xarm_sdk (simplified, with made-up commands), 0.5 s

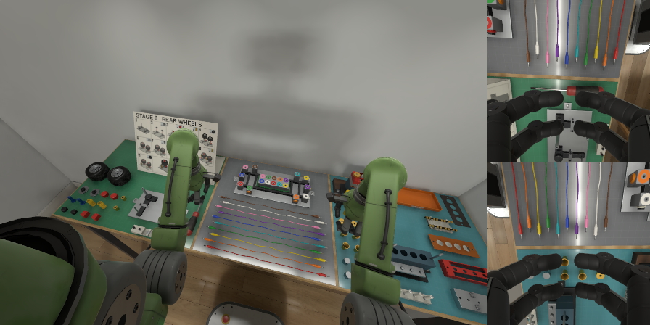R 446 -247 1028, -1 0 -100, 100 0 -1, 12, tips 18 -14 131, 18 14 130, -18 14 130, -18 -14 130. L 446 251 1029, 0 0 -100, -100 0 0, 12, tips 18 14 130, 18 -14 130, -18 -14 130, -18 14 130. Base. Camera 111 17 1631, 65 14 -75, 21 -98 0
right.set_servo_cartesian([446.5, -247.3, 1027.8, -179.7, -0.2, 89.9])
right.set_gripper_position(78)
right.move_thumb(18.4, -13.9, 130.8)
right.move_index(18.4, 13.7, 130.4)
right.move_middle(-18.4, 13.7, 130.4)
right.move_ring(-18.4, -13.8, 130.4)
left.set_servo_cartesian([445.9, 251.3, 1028.8, -180.0, 0.0, -90.0])
left.set_gripper_position(78)
left.move_thumb(18.4, 13.9, 130.4)
left.move_index(18.4, -13.6, 130.3)
left.move_middle(-18.4, -13.6, 130.3)
left.move_ring(-18.4, 13.6, 130.3)
base.move(0.0, 0.0, 0.0)

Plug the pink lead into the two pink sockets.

right.set_servo_cartesian([473.0, -204.6, 1006.2, -179.6, -0.1, 89.4])
right.set_gripper_position(79)
right.move_thumb(18.4, -14.3, 130.4)
right.move_index(18.4, 14.0, 130.6)
right.move_middle(-18.4, 14.0, 130.6)
right.move_ring(-18.4, -14.0, 130.6)
left.set_servo_cartesian([472.8, 200.2, 1011.0, -179.9, 0.1, -90.4])
left.move_thumb(18.4, 14.5, 129.9)
left.move_index(18.4, -13.9, 130.5)
left.move_middle(-18.4, -13.9, 130.5)
left.move_ring(-18.4, 13.9, 130.5)
base.move(-0.3, -0.1, 0.0)
